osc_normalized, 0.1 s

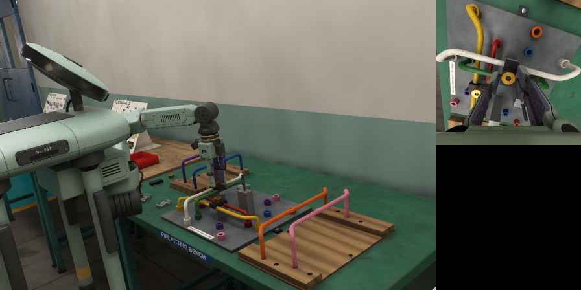R 587 -6 110, 0 0 -100, 97 26 0, 34. Base. Camera -290 -1213 652, 58 77 -27, 77 -62 -13

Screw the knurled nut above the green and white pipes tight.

[-0.001, -0.003, 0.002, 0.000, -0.002, -0.322, 0.99, 0.000, 0.000, 0.000]
